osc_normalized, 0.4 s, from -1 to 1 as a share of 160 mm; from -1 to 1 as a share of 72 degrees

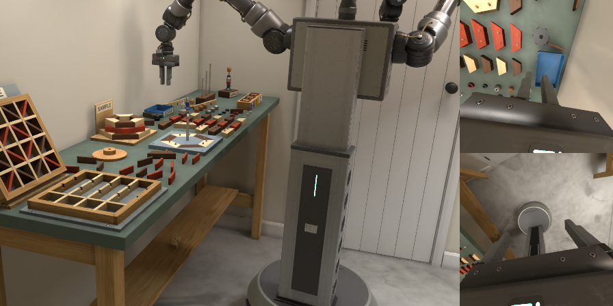R 368 -121 302, 0 0 -100, 0 -100 0, 110. L 16 742 157, 0 0 -100, 1 100 0, 20. Base. Camera -1773 -324 505, 88 37 -30, 40 -92 5

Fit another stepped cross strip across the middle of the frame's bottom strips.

[0.003, 0.003, 0.001, 0.000, 0.000, 0.000, -1.00, -0.006, -0.003, -0.001, 0.000, 0.000, 0.000, 0.64, 0.256, -0.005, -0.031]
